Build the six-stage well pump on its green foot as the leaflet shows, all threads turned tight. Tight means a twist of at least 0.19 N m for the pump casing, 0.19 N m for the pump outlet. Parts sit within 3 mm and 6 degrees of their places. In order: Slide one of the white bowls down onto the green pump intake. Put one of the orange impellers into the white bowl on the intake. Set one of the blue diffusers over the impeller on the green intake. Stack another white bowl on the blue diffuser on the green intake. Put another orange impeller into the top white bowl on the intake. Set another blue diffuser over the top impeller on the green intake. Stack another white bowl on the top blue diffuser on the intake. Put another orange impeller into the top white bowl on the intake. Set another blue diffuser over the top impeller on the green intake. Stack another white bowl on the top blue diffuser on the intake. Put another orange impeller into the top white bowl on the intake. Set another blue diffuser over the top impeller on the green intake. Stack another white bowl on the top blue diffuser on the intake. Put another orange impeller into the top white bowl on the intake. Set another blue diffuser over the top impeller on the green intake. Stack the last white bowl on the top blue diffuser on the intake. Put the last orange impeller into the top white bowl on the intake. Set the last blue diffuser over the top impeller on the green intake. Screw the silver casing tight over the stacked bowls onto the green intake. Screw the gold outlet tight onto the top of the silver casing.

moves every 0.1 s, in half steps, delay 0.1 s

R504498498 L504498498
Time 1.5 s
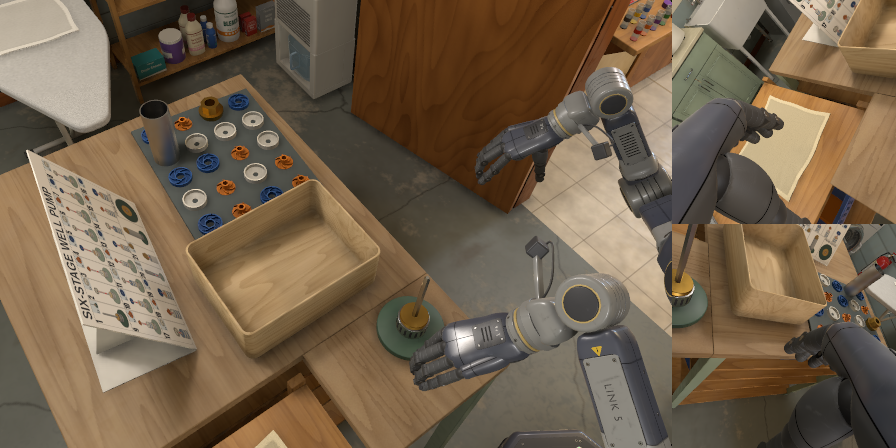C554 R595716436500600500400500496096t515488623i521606624m504606625r487607622l472604602e669723436 L551699333500600500600500505096t515512623i521394624m504394625r487393622l472396602e592672260

B500498501
B498492504
B496484507
B495476511
B494469514
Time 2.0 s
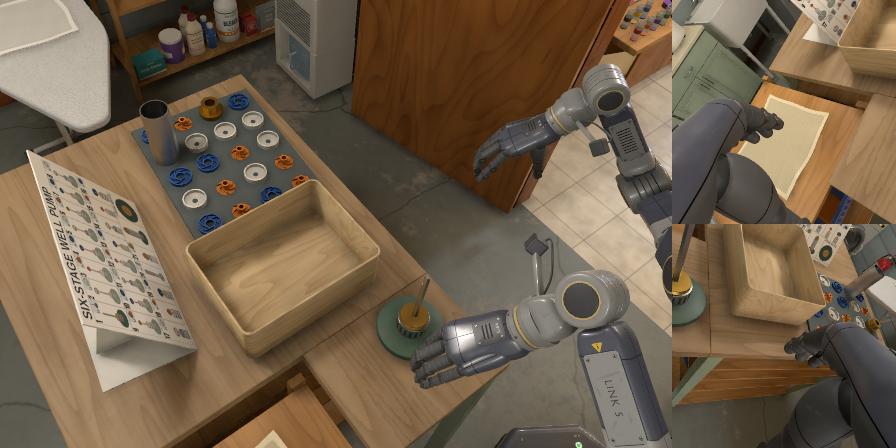C554 R594715440500600500400500494096t515488623i521606624m504606625r487607622l472604602e668723442 L552699336500600501600500507096t515512623i521394624m504394625r487393622l472396602e594672265

L502500504 B492463518
B490457521
B490452523
B489447524
B489444526
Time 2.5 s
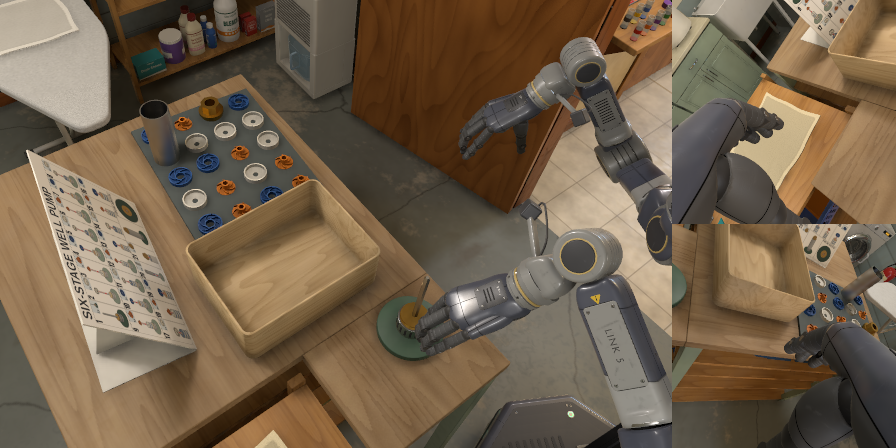C554 R588715458500600500401500486096t515488623i521606624m504606625r487607622l472604602e662723465 L554699351500600500599500515096t515512623i521394624m504394625r487393622l472396602e602672283

R500500500 B488442528
B488440528
B488440528
B488441528
B488443527
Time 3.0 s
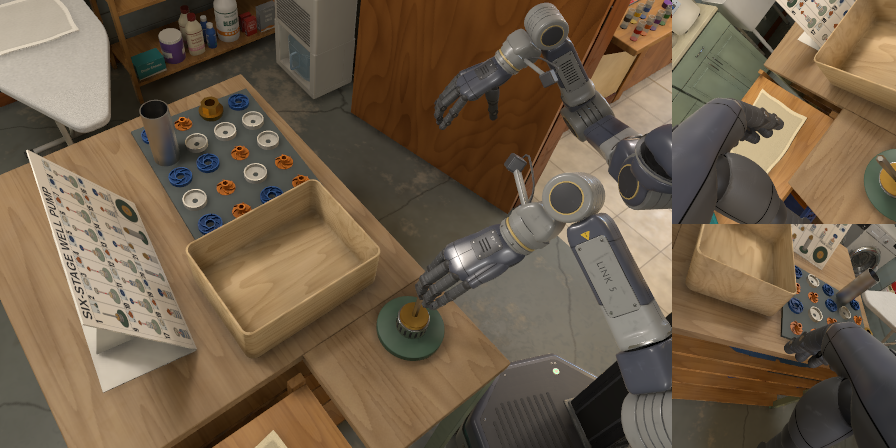C554 R578716479500600500403500476096t515488623i521606624m504606625r487607622l472604602e652723490 L555699369500600500597500524096t515512623i521394624m504394625r487393622l472396602e609672303

B489445526
B490449524
B490454522
B491460519
B493466516
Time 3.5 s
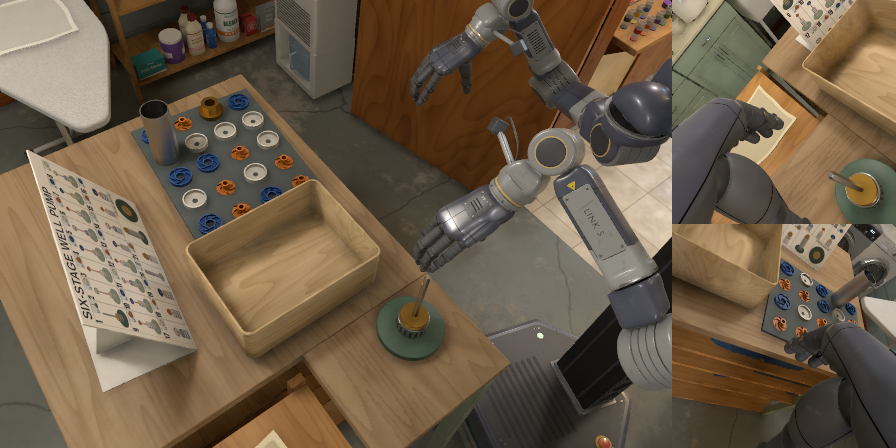C554 R566716498500600500406500467096t515488623i521606624m504606625r487607622l472604602e637723520 L555699387500600500594500534096t515512623i521394624m504394625r487393622l472396602e615672328

B494473513
B495480510
B497488506
B499495502
B501496502
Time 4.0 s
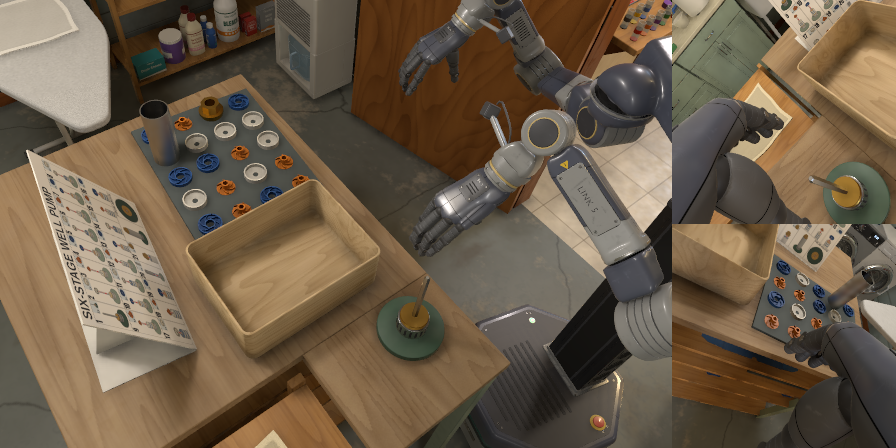C554 R562716504500600500407500464096t515488623i521606624m504606625r487607622l472604602e633723528 L554699392500600500593500537096t515512623i521394624m504394625r487393622l472396602e617672336

B503490505
B505482509
B507474512
B508467515
B510461518
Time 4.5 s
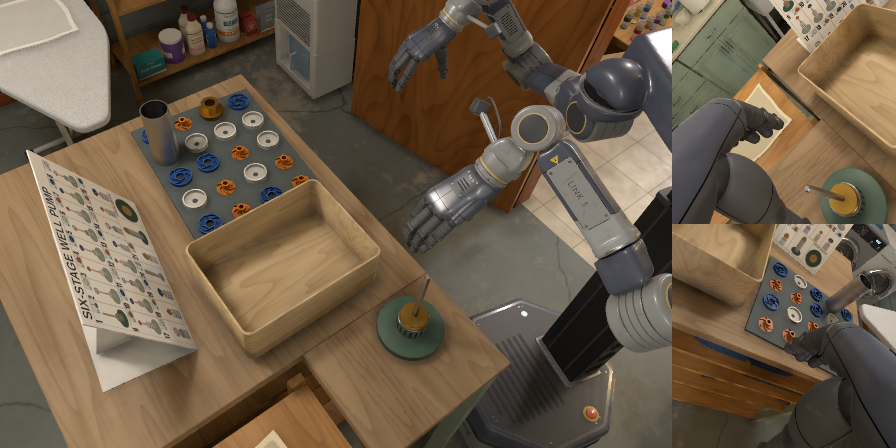C554 R553715508500600500408500460096t515488623i521606624m504606625r487607622l472604602e622723535 L549699396500600500592500540096t515512623i521394624m504394625r487393622l472396602e613672343

B512456521
B513452523
B514448525
B515445526
B516443527
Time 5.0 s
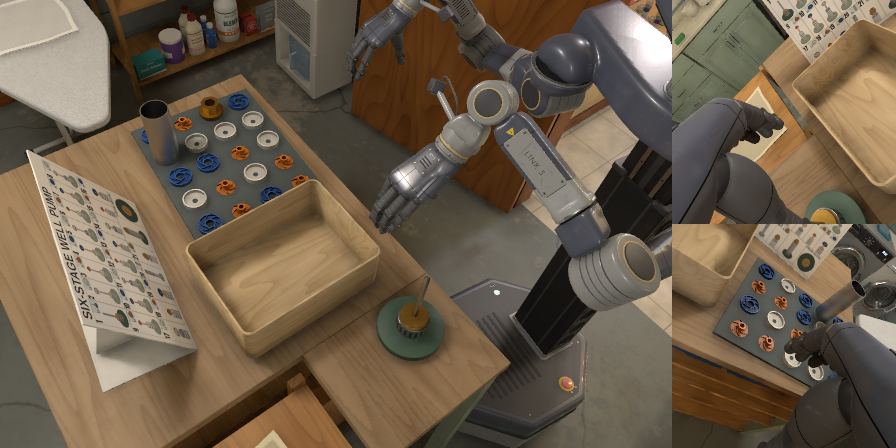C554 R528715519500600500412500452096t515488623i521606624m504606625r487607622l472604602e594723551 L534699407500600500588500548096t515512623i521394624m504394625r487393622l472396602e602672359

B517441528
B517440529
B517441529
B516443528
B515445526
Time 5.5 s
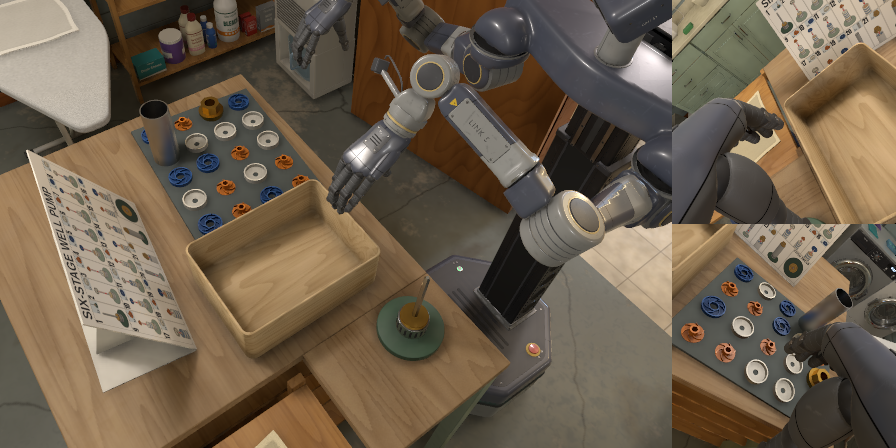C554 R496716528500600500418500443096t515488623i521606624m504606625r487607622l472604602e559723567 L514699417500600500582500558096t515512623i521394624m504394625r487393622l472396602e588672377

B514447525
B513451523
B512457521
B510462518
B509468515
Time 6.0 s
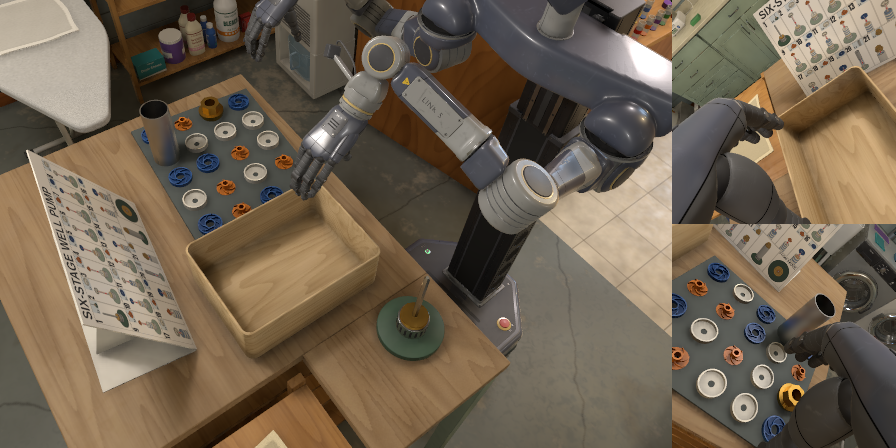C554 R471716533500600500423500436096t515488623i521606624m504606625r487607622l472604602e530723577 L498699424500600500577500564096t515512623i521394624m504394625r487393622l472396602e576672390

B507475512
B505482509
B502489506
hold
hold
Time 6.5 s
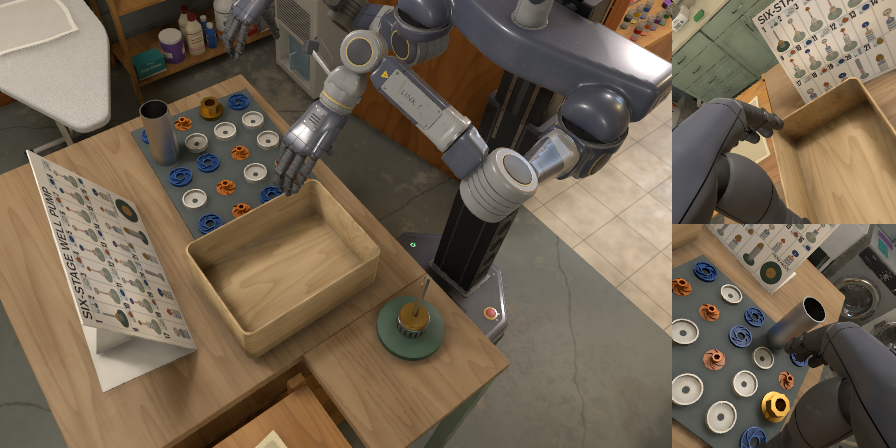C554 R462716533500600500425500434096t515488623i521606624m504606625r487607622l472604602e520723580 L493699426500600500575500567096t515512623i521394624m504394625r487393622l472396602e571672394

hold
hold
hold
hold
hold
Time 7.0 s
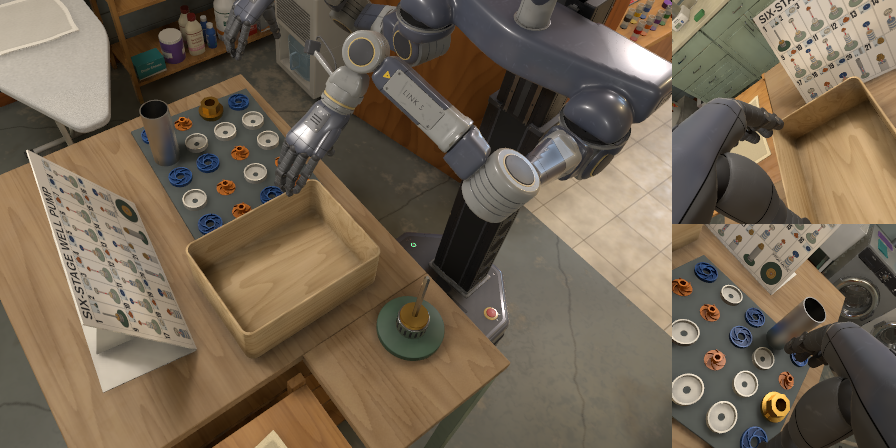C554 R462716533500600500425500434096t515488623i521606624m504606625r487607622l472604602e520723580 L493699425500600500575500567096t515512623i521394624m504394625r487393622l472396602e571672395

hold
hold
hold
hold
Ri499500500m500491500r500498500
Ri497500500m500470494r500475500l501490505
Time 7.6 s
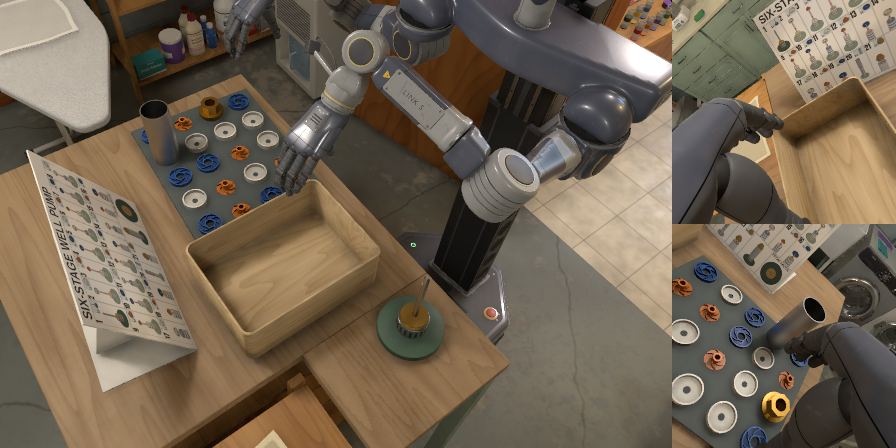C554 R462716533500600500425500434096t515488623i521606624m504606625r487607622l472604602e520723580 L493699425500600500575500567096t515512623i521394624m504394625r487393622l472396602e571672394

Ri495500500m501448474r501445484l504460505
Ri495500500m502450454r502442458l507438483
Rm502471458r502463446l506449456
Rr501488463l503477457
Rr501499486l500498475
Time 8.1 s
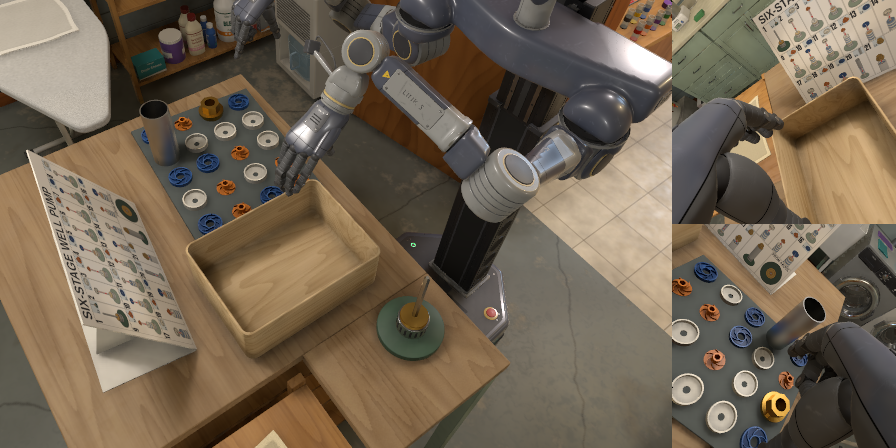C554 R462716533500600500425500434072t515488623i515605624m506544579r489540574l479538575e520723580 L494699425500600500575500567096t515512623i521394624m504394625r487393622l472396602e571672394

Rm500500498r500501497l500501494
Rm500500499r500500499l501500498
Rr500500499l501500498
hold
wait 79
Rt500503501i500492502 L505498483500496500500
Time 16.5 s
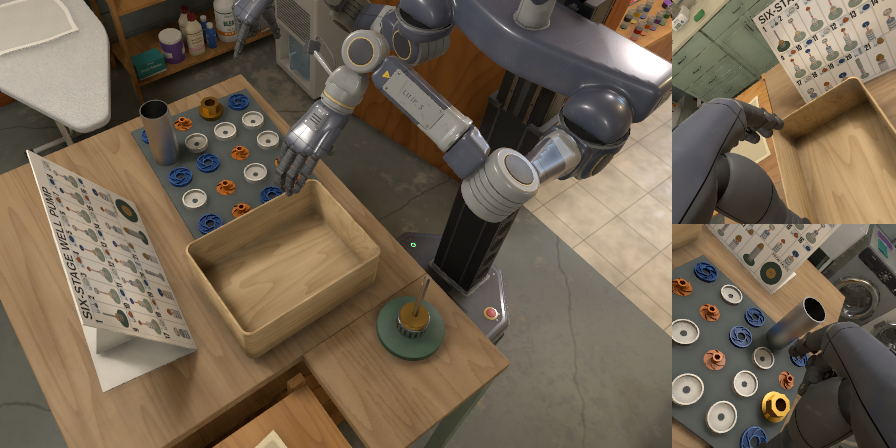C554 R462716533500600500425500434072t515488623i515605624m506544575r490540566l479539560e520723580 L493699425500600500575500567096t515512623i521394624m504394625r487393622l472396602e571672394

Rt500511502i500483502 L509498463500492500500
Rt500511501i500484501 L515500442500488500500
Rt500512500i500490500 L518500424500484500500
Rt500510500 L522500413500480500500e534500468
Rt500503500i500495500l500501499 L528498405500478500500e539498466
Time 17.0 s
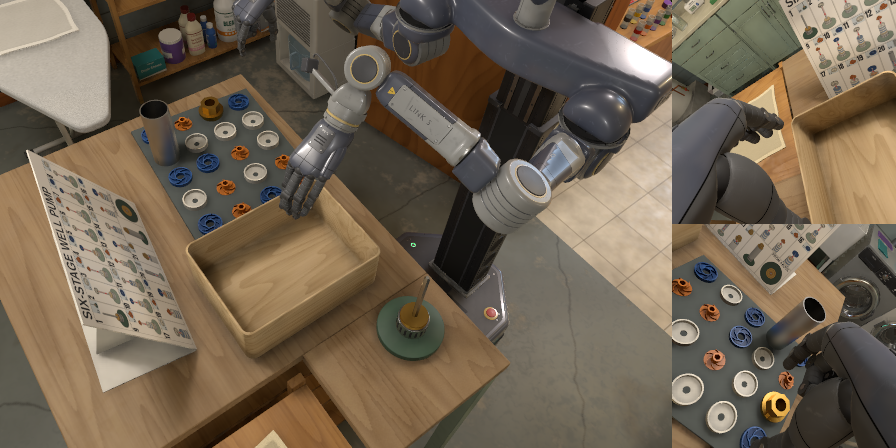C554 R462716533500600500425500434047t515503624i515587626m506544575r490540566l479539560e520723580 L497699408500600501565499576096t515512623i521394624m504394625r487393622l472396602e577673388

Rt500513500i501485499m500500497r500500498l500500498 L534498405500478500500e541502467
Rt500502500i500498500m500500499r500500499l500500499 L538500405500478500500e543504467
Ri500505500m500500501r500500501 L542498406500478500500e542502469
Rr500500501l500500501 L545498409500478500500e544502471
Rm500500501 L549500411498478500500e544504473
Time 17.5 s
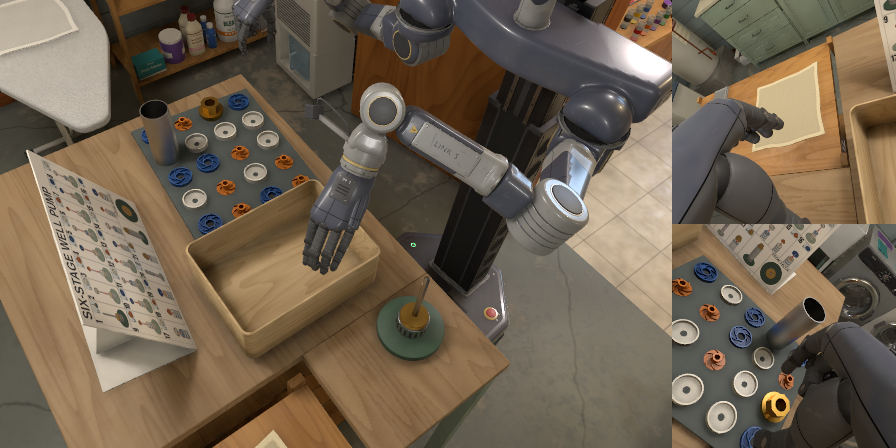C554 R462716533500600500425500434042t515507625i515585625m506544574r490540566l479539559e520723580 L507699382500600501548499588096t515512623i521394624m504394625r487393622l472396602e589673379

L553500412498478500500e545504476
L556498415500478502500e547504476
R502500498 L560498417500478502500e549504478
R503512484 L563498420500478500500e548502482
R502526468498498500500 L565500421500478498500e544510484
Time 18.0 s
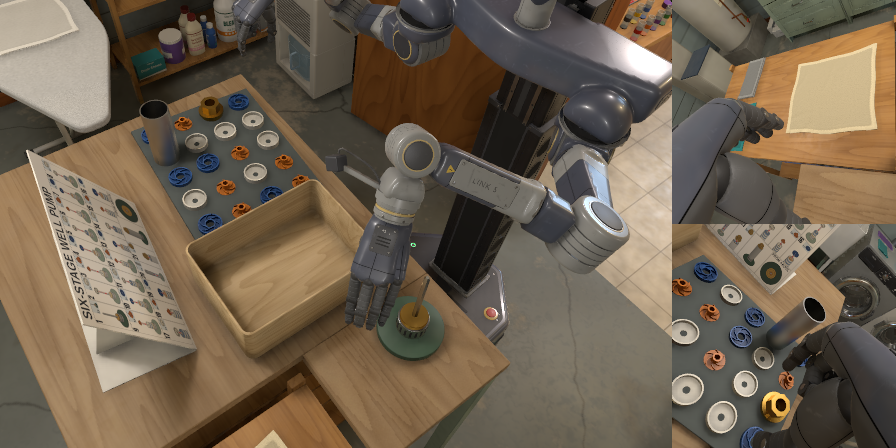C554 R462717532500600500425500434043t515507625i515586625m506544574r490540566l479539560e520724580 L522699359500600501528499596096t515512623i521394624m504394625r487393622l472396602e603674372

R497542453495494495500 L569498423498478500500e540516483
R495554440490488490500 L572500428498478500500e540524483
R494560432484482485500 L576500431500478500500e539524485
R493564428481478482500 L579500433500478500500e541524487
R491566427481478480500 L581500438500478500500
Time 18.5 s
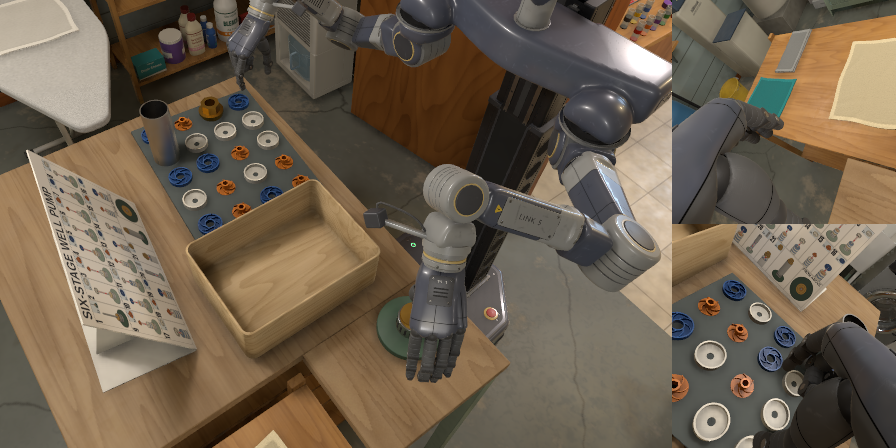C554 R461732515512599490435500424043t515507625i515586625m506544574r490540566l479539560e517734572 L541699339500600500508500600096t515512623i521394624m504394625r487393622l472396602e616680368

R491566427484478479500 L584500442500478500500
R491566427484478479500 L585498445500478500500e544518494
R493568430484478479500 L587498449500478500500e540522495
R494566436489484482500 L583500456500480500500
R494558444492488488500 L574500463498482500500
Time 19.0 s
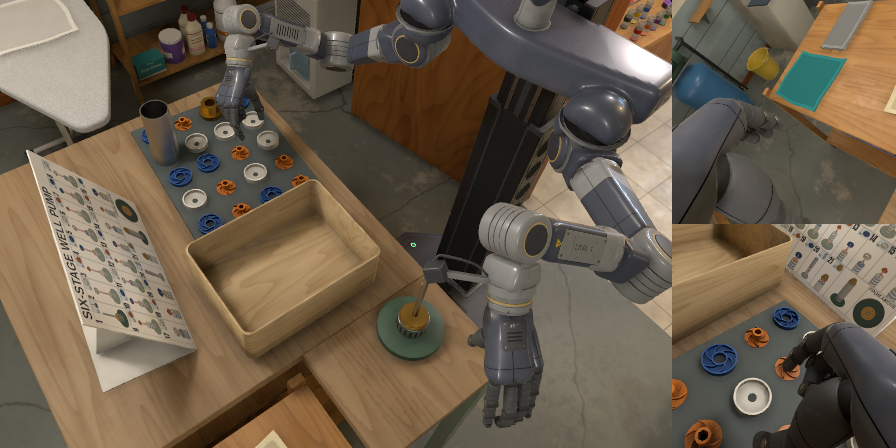C554 R459751495535592481451501413043t515507625i515586625m506544574r490540566l479539560e511742560 L564699324499600501487499599096t515512623i521394624m504394625r487393622l472396602e628685367

R497544461 L560500474498486498500
R500530476 L544498484500490498500
R500514490 L524498492
R500504500500500500500
hold
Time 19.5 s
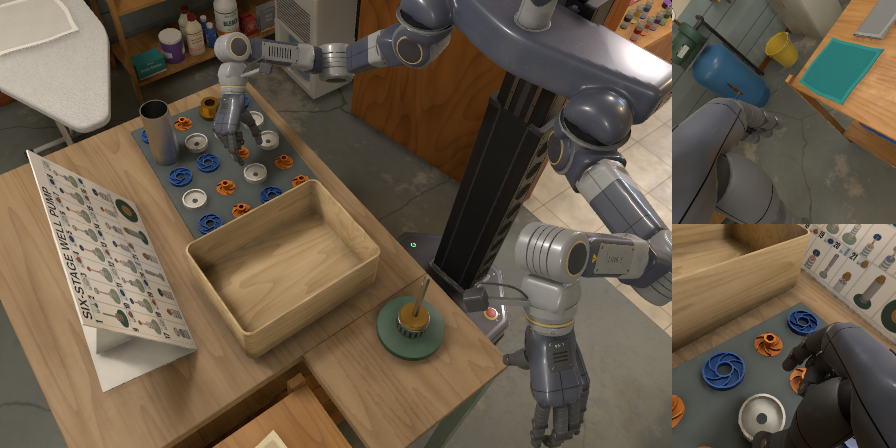C554 R458758488538591480453500412043t515507625i515586625m506544574r490540566l479539560e510745556 L574699319500600501479499598096t515512623i521394624m504394625r487393622l472396602e634685367

R502498500
Re499494504
hold
R504504501
R508512499
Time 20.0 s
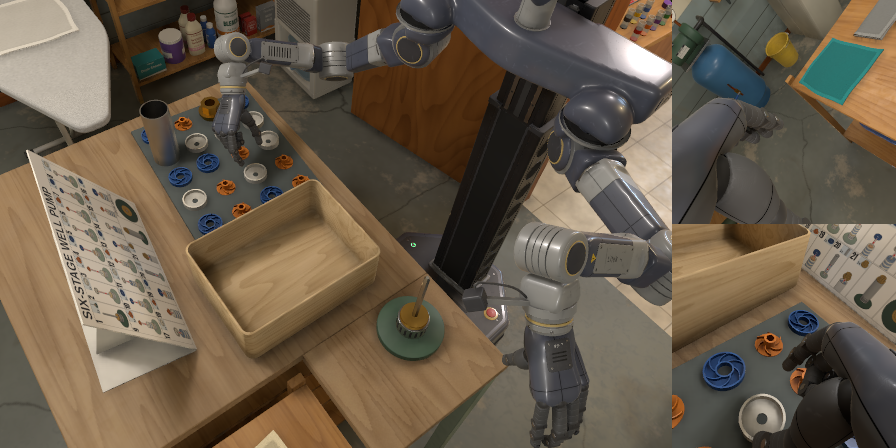C554 R458758488538591480453500411043t515507625i515586625m506544574r490540566l479539560e510744556 L573699319500600500479500598096t515512623i521394624m504394625r487393622l472396602e634685367

R511522498
R509532498
R508538499
R506542499
R504540499
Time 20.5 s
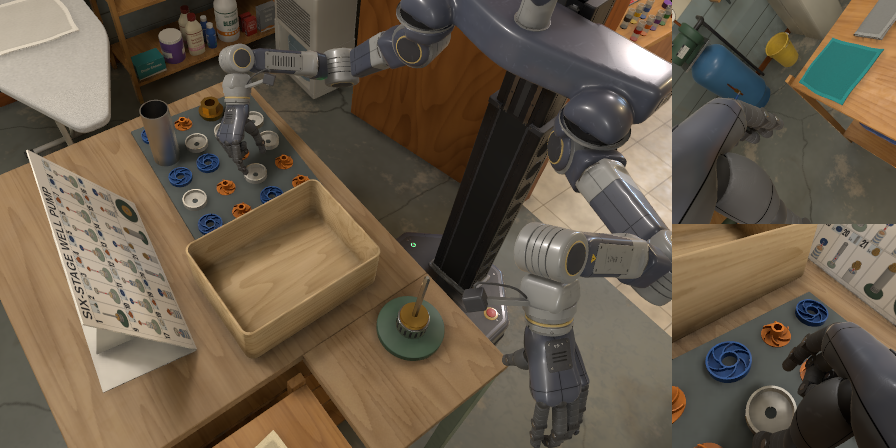C554 R460768487538590480453500411043t515507625i515586625m506544574r490540566l479539560e515749554 L573699319500600501479500598096t515512623i521394624m504394625r487393622l472396602e634685367

R502536500
R502530502
R502522502
R502512500
hold
